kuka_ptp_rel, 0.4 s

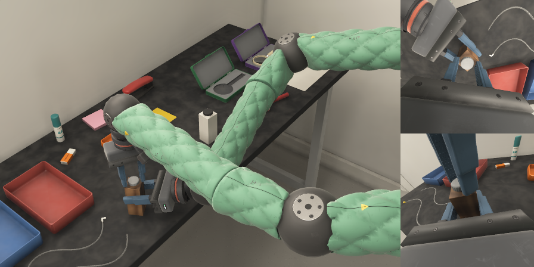R joints 64 46 -90 98 -15 -67 -78, 940 -282 62, 95 -24 -21, -24 -97 0, 40. L joints 78 -11 -78 42 71 -90 -20, 929 -280 116, 0 0 -100, 96 29 0, 37. Torso joints 744. Camera 823 632 986, -6 -77 -63, -99 10 -3

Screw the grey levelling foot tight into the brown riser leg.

R: GRIP(29.7)
L: PTP_REL {A1 -1.04, A2 -0.14, A3 2.49, A4 0.24, A5 -2.87, A6 -0.82, A7 47.17}
